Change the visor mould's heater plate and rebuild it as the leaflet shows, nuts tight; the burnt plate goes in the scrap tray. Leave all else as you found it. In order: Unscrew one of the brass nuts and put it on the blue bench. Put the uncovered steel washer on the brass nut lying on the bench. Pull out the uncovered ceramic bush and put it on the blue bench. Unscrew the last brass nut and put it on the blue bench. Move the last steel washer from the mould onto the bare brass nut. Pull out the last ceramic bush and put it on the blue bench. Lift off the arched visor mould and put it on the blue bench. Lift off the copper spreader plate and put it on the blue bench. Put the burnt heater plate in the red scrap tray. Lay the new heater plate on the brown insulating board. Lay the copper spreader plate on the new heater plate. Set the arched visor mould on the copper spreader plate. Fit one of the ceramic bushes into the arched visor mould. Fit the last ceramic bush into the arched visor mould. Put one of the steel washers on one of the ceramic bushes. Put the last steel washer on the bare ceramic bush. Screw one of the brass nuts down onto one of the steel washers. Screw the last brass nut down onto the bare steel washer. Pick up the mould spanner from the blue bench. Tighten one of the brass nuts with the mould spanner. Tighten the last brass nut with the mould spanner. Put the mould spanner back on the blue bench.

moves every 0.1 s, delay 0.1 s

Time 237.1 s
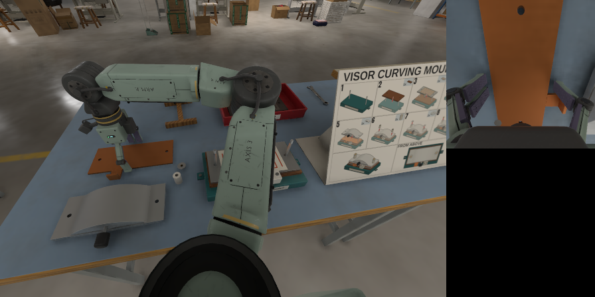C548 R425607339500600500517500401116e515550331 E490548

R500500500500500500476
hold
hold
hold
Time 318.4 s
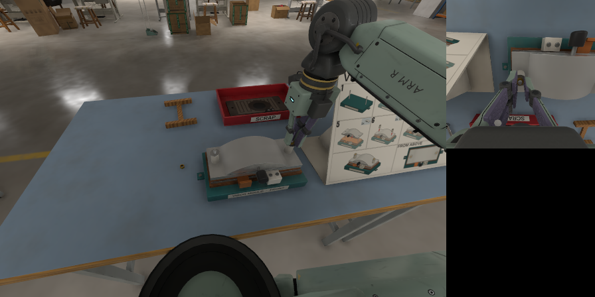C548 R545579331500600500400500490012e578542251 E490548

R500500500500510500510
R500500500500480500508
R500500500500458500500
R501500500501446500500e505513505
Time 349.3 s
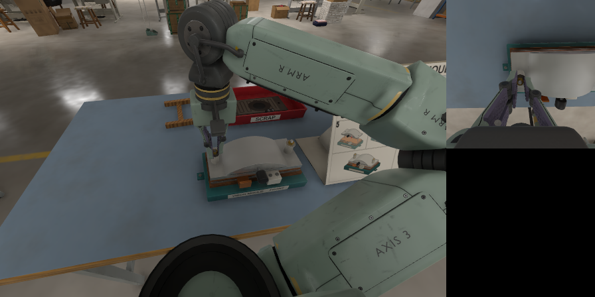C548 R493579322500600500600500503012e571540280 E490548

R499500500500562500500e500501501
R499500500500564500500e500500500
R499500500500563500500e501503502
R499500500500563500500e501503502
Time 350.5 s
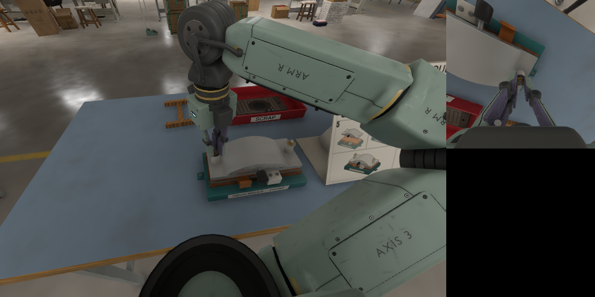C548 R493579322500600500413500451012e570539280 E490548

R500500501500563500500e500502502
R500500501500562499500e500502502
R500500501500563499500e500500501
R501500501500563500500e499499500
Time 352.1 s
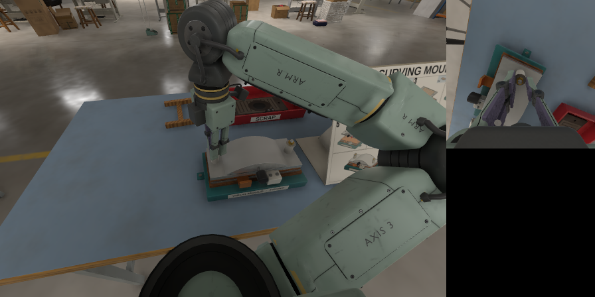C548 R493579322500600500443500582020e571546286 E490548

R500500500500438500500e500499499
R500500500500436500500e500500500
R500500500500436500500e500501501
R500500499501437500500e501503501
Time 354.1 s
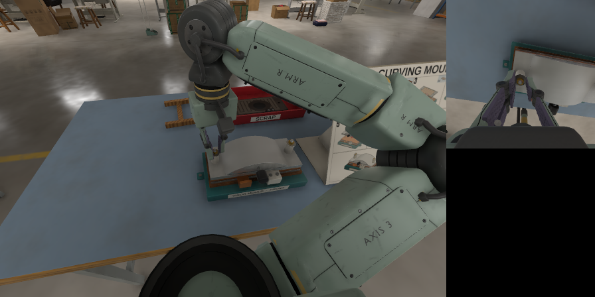C548 R493579322500600500590500544020e571546286 E490548

R500500500500461500500
R500500500500484500500
hold
hold
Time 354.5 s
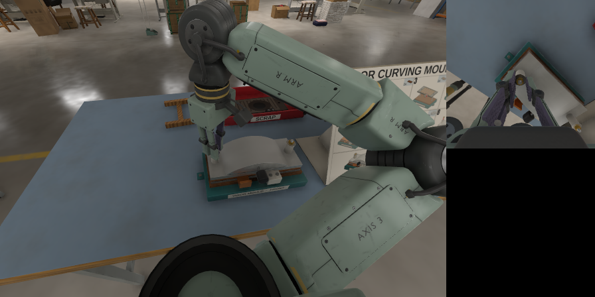C548 R493579322500600500561500579020e571550289 E490548

R500500500500525500488e501482485
R500500500500549500500
R500500499500562500500e499467472
R500500499500563500500e499481483
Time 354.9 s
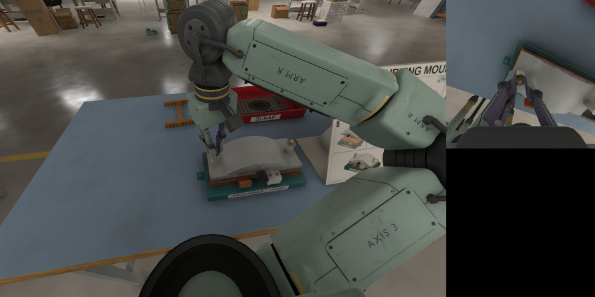C548 R493579322500600500589500546013e571544284 E490548

R500500500500563500500e499492493
R500500500500562500500e500497497
R500500500500563500500e500501500
R499500500500563500500e501502501
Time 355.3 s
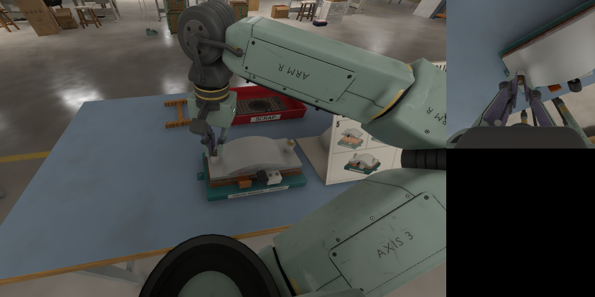C548 R493579322500600500595500470012e570539280 E490548

R499500500500563500500e500501501
R499500500500564500500e500500501
R499500500500562500500e500500500
R499500500500562500500e501502502
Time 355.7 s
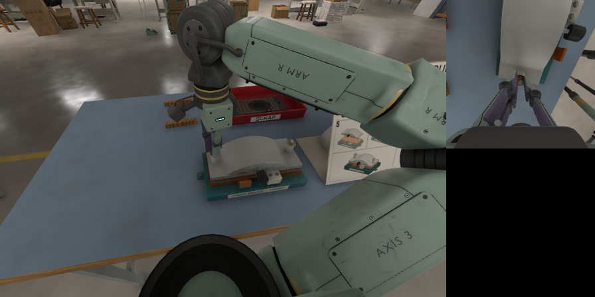C548 R493579322500600500527500404012e570539280 E490548

R499500501500563500500e501502502
R499500501500562500500e501501500
R500500501500564500500e500499498
R500500501500563500500e500502501
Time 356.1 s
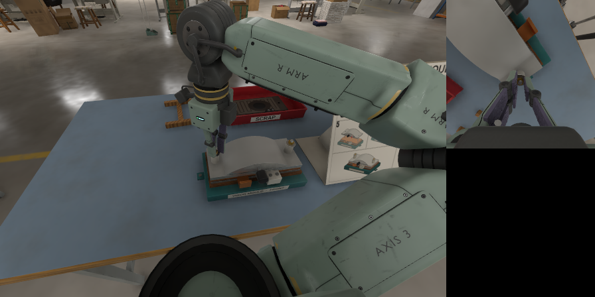C548 R493579322500600500443500418012e570539280 E490548

R500500501500564500500e501502502
R500500501500564500500e500500500
R500500501500564500500e499497498
R500500501500564500500e499497497
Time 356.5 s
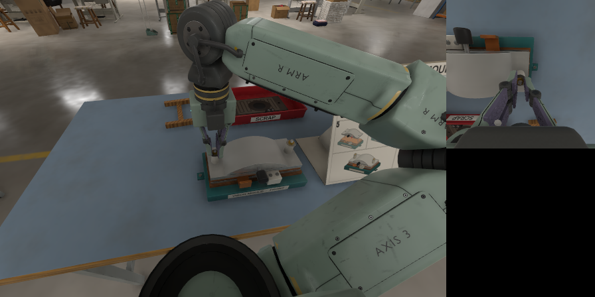C548 R493579322500600500400500493012e571539280 E490548

R500500501500563500500e500500500
R501500501500562500500e499501502
R501500501499562500500e500501502
R501500500499562500500e500501501
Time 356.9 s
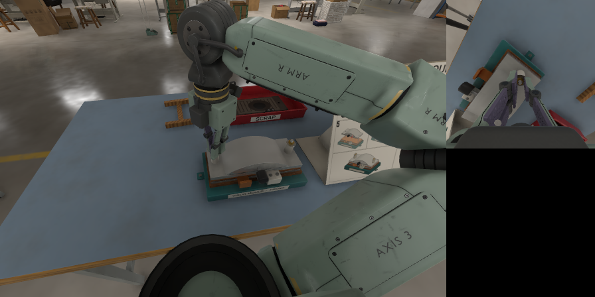C548 R493579322500600500432500573012e571539280 E490548

R501500500500563500500e499497497
R501500500500559499500e499497498
R500500500500538499500e499498500
R500500500499512500510
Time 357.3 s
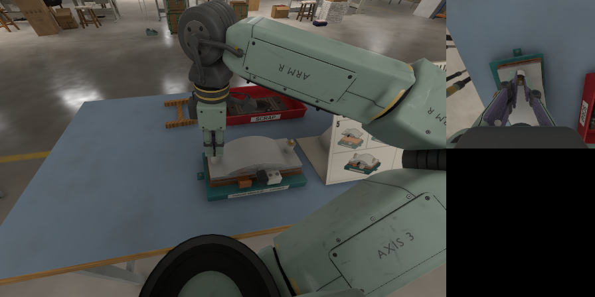C548 R493579322500600500501500600012e570538279 E490548

R500500500500478500507
R500500500500453500500e502517514
R500501500500440500500e501519516
R500500500500438500500e501513511
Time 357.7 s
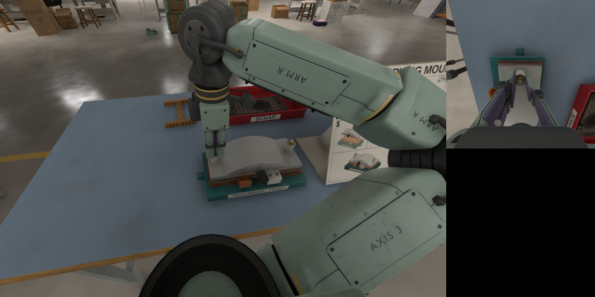C548 R493579322500600500473500596019e571542283 E490548

R499500500500437500500e500506506
R499500500501438500500e500500500
R500500499500438500500e500499499
R500500499500438500500e500500500
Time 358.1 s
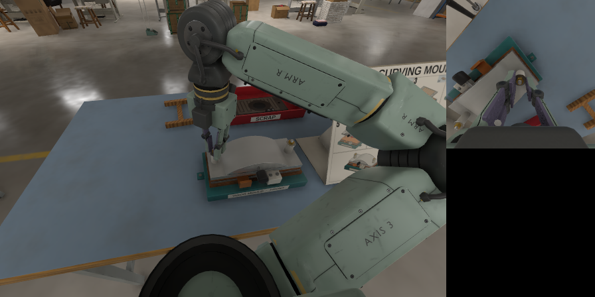C548 R493579322500600500408500540019e571546286 E490548

R500500500500437500500e500501501
R500500500501437500500e500502501
R500500500501437500500e501497497
R500500499500437500500e501497497
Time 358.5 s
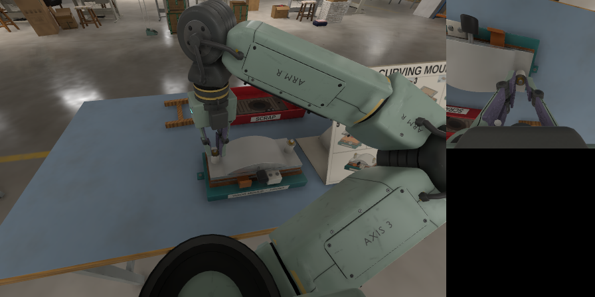C548 R493579322500600500411500455019e571546286 E490548

R500500499500437500500e500499499
R500500500500437500500e500503502
R501500500500437500500e500502501
R501500500500436500500e500500500
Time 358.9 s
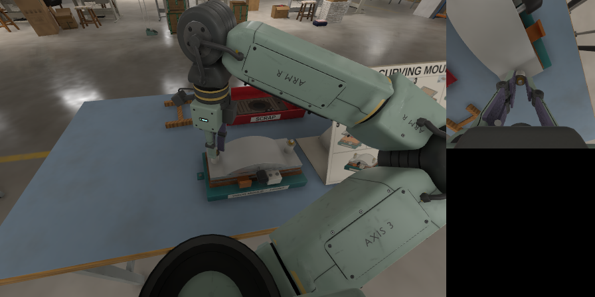C548 R493579322500600500478500402019e571546286 E490548

R500500500500437500500e500499499
R500500500500438500500e500500500
R500500500500438500500e500501501
R500500501500437500500e501497497
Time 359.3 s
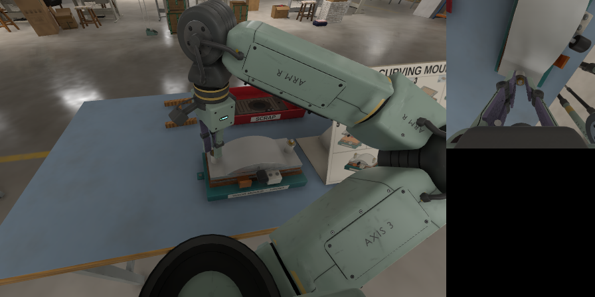C548 R493579322500600500553500415019e571546286 E490548

R500500501500438500500e500497498
R501500500500437500500e501500499
R501500500500436501500e501503501
R500500500500440500500e501501500
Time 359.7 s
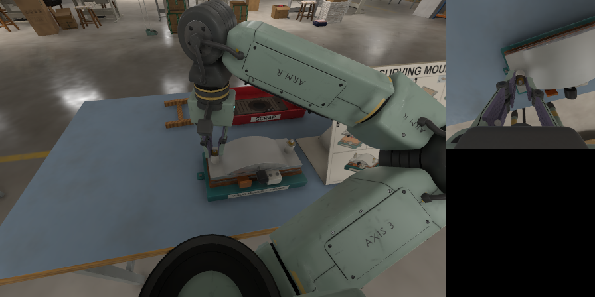C548 R493579322500600500600500498019e571546285 E490548

R500500500501462500500e500500500
R500500500501485500500
R500500500
hold
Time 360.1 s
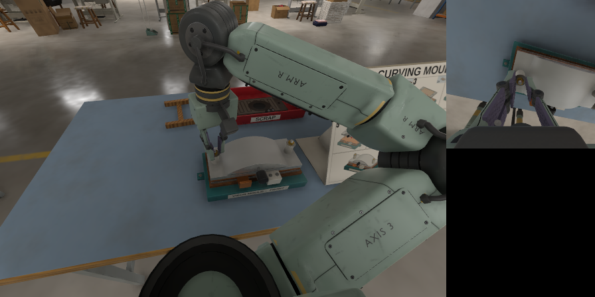C548 R493580322500600500591500542019e571547285 E490548

R500500500499504500487
R500500500499523500500
R500500500500544500500
R500499500500557500500e497477481
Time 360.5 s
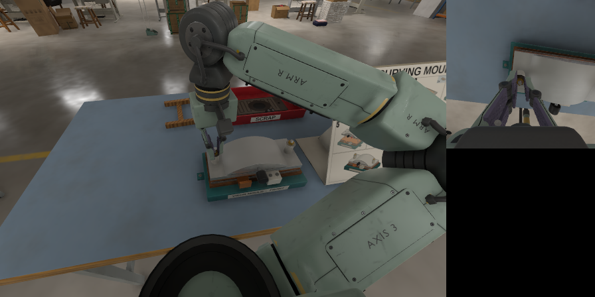C548 R493580322500600499597500523013e571545284 E490548

R500499500500560500500e498489491
R500499500500559500500e499500500
R499499500500559500500e500500501
R499499500500558500500e500501502
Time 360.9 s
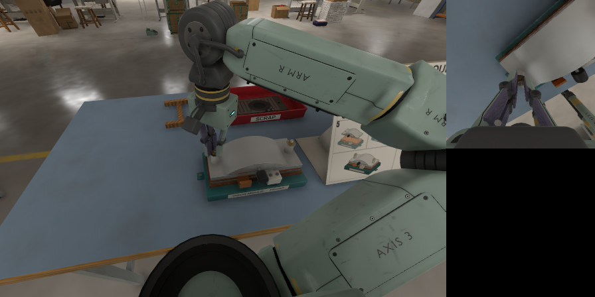C548 R493580322500600500588500452012e571539280 E490548

R499499500500559500500e499497499
R499499500500560500500e499499499
R499499500500560500500e500501501
R499499501500559500500e500501502
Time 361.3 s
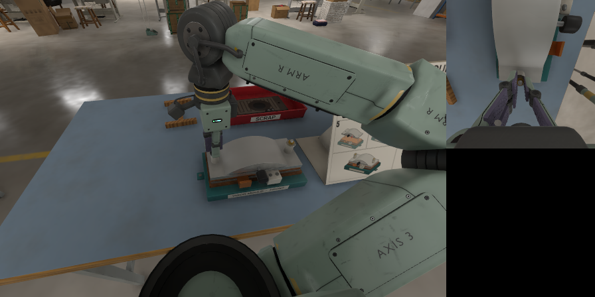C548 R493579322500600500514500401012e570538279 E490548

R499499501500559500500e500500501
R499499501500558500500e500501502
R500499501500559500500e500500501
R500499501500558500500e500501501
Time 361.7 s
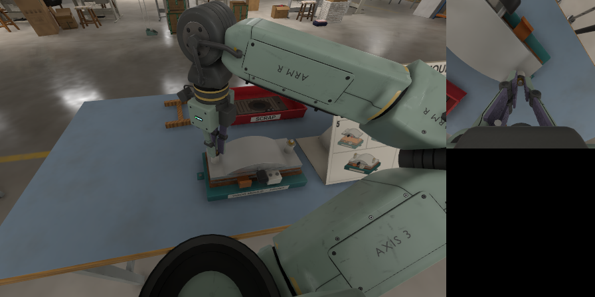C548 R493580322500600500437500423012e570539280 E490548

R500499501500560500500e499498498
R500499501500559500500e500499499
R500499501500560500500e500498499
R500499501500559500500e500499500
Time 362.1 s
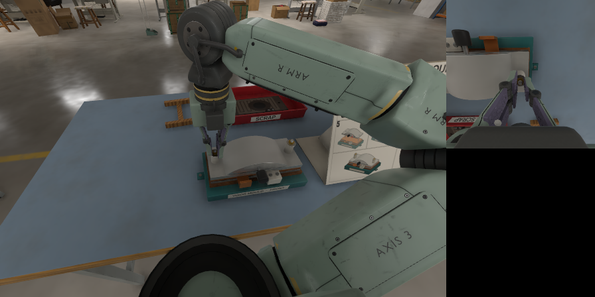C548 R493579322500600500401500485012e570539280 E490548

R500500501500560500500e500501501
R500500501500560500500e500500500
R500500500500555500500e500500500
R500500500500537500500e499500500
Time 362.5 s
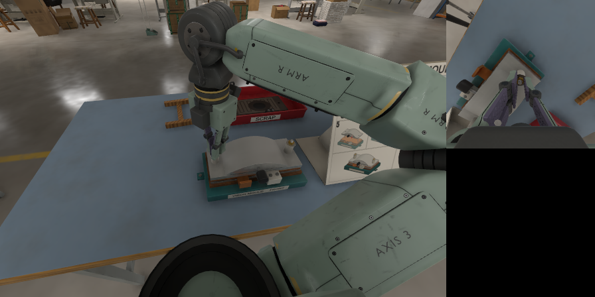C548 R493580322500600500428500569013e571539280 E490548

R500500500500516500500
hold
hold
R500500500500500500510
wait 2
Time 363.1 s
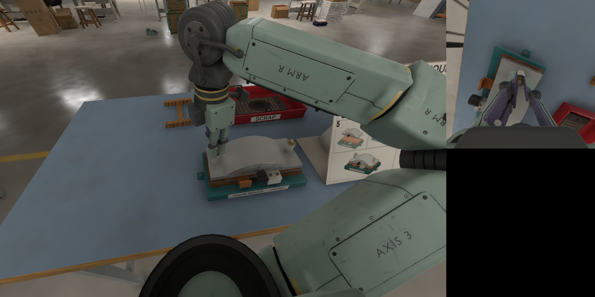C548 R493579322500600500446500584012e571539280 E490548

hold
hold
hold
hold
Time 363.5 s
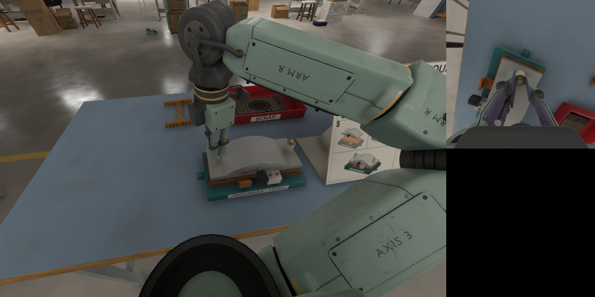C548 R493579322500600500446500584020e571539280 E490548

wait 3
E507500
E527498
E559495
E593491
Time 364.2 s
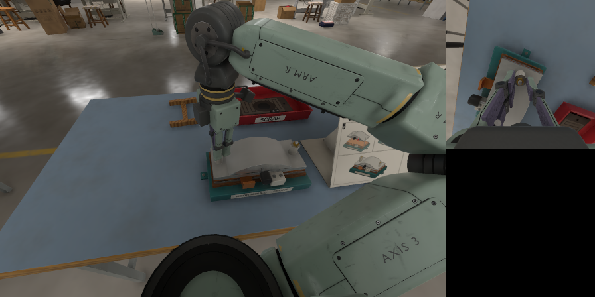C548 R498580322500600500450500587022e573539276 E493548

E623489
E643487
E650486
E645487
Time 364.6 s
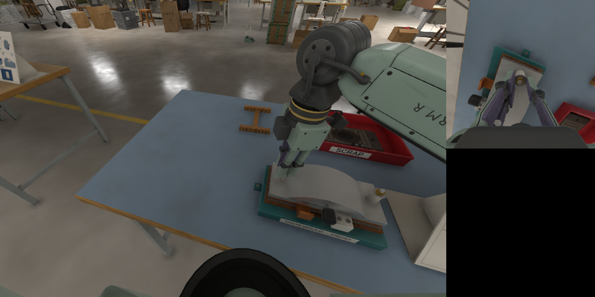C545 R542580311500600500498500600022e586540235 E521545

E628488
E598491
E561494
hold
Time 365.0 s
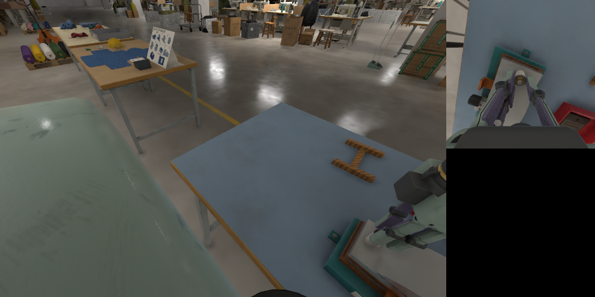C543 R574581282500600500544500590022e578541193 E549543

hold
hold
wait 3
R500499500
R500495500e501495501
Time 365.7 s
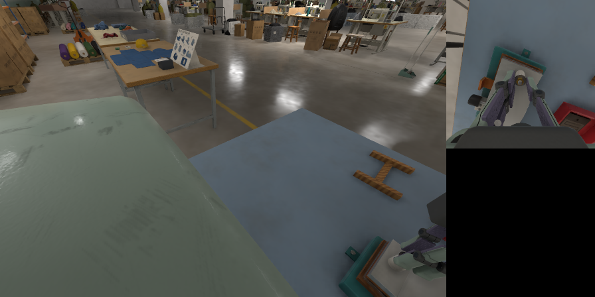C542 R579582273500600500553500585022e574541185 E555542

R500487500e501487501
R500479500e501479501
R500475500e500476501
R500474500e500475501
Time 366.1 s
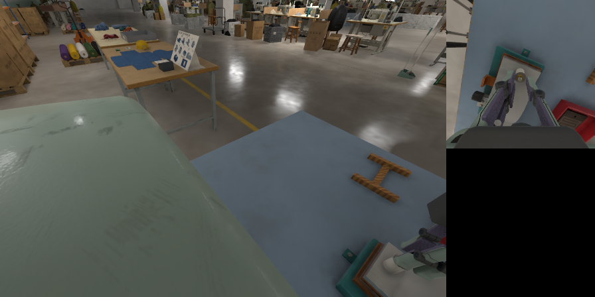C542 R579581273500600500553500585022e574541185 E555542

R500477500e500476501
R500484500e501481500
R500493500
hold
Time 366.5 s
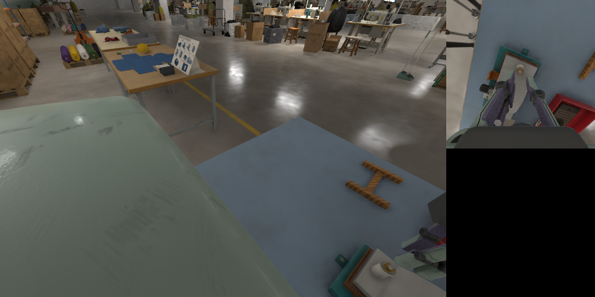C542 R579581273500600500553500585022e574540185 E555542

hold
hold
hold
hold
Re507509503
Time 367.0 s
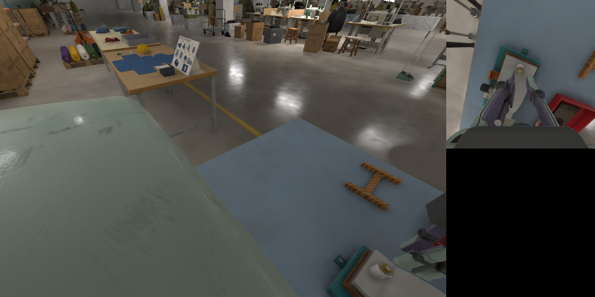C542 R579582273500600500553500585022e574542185 E555542

Re511514504
hold
hold
hold
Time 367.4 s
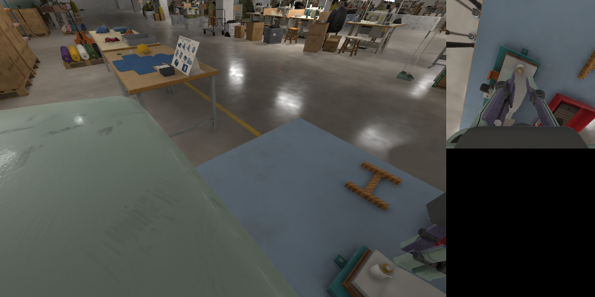C542 R579582273500600501553500585022e577545186 E555542

hold
B500502500
B500506500
B499510500
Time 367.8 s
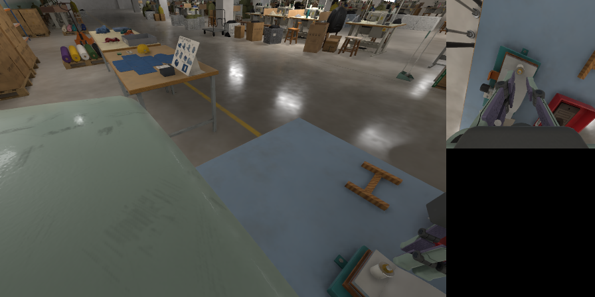C542 R579582273500600500553500585022e577545186 E555542

B499514500
B499518500
B499521500
B499524500
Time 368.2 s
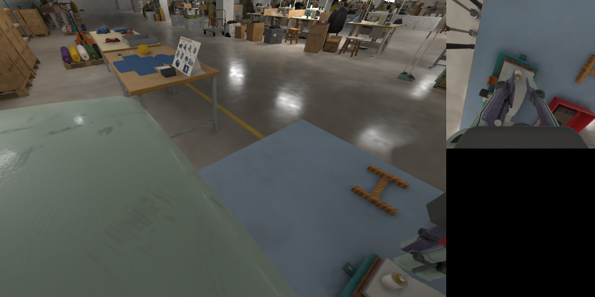C542 R579582273500600500553500585022e578545185 E555542

B499528500
B499531500
B498533500
B498536500
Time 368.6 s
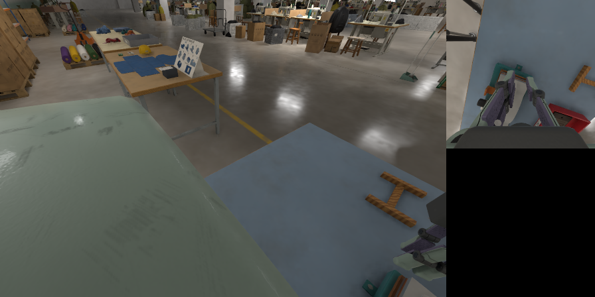C542 R579582273500600500553500585022e578545184 E555542

B498539500
B498542500
R500500500 B498543500
B498544500
